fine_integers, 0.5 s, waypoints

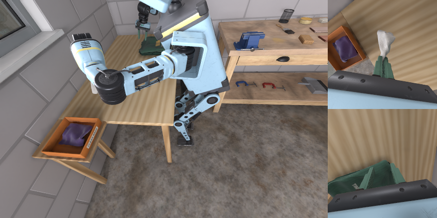R 408 -327 991, 25 1 -97, 97 1 25, 44. L 537 255 1024, 19 1 -98, -64 -75 -13, 3. Base. Camera 49 820 1481, 14 -62 -77, -99 -12 -8
40772,-32689,99090,20803,20950,2789,4449,53702,25529,102413,-28623,10710,-2753,331,0,0,0

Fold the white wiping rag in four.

40774,-32686,99090,20798,20975,2784,4502,57416,34079,102989,-26168,14182,-3284,0,-1,10,1
